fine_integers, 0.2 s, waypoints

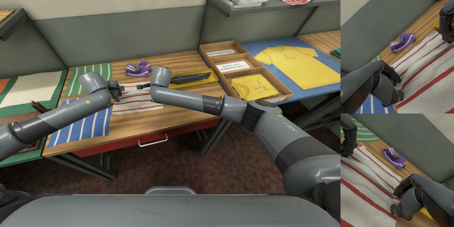R 617 71 797, 3 1 -100, 98 17 3, 22, tips 17 29 123, 25 68 124, 6 68 124, -13 41 66. L 584 275 797, 2 1 -100, -99 -16 -2, 23, tips 17 -28 123, 25 -68 125, 6 -68 124, -13 -40 66. Base. Head 0 55. Camera 121 0 1305, 57 0 -82, 0 -100 0
61690,7109,79657,20099,23957,468,2231,1725,2889,12268,2543,6787,12412,560,6753,12441,-1314,4062,6646,58419,27542,79651,-23820,20254,-149,2324,1686,-2786,12306,2539,-6758,12468,560,-6761,12433,-1308,-3980,6615,0,0,0,-9,9592

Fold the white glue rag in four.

61710,7051,79348,20109,23945,431,1785,1724,3344,12168,2543,6579,12411,560,6432,12339,-1318,4062,6569,58402,27539,79322,-23840,20277,-105,2470,1687,-2690,12358,2535,-6665,12473,560,-6790,12486,-1324,-3973,6633,1,0,0,-7,9592
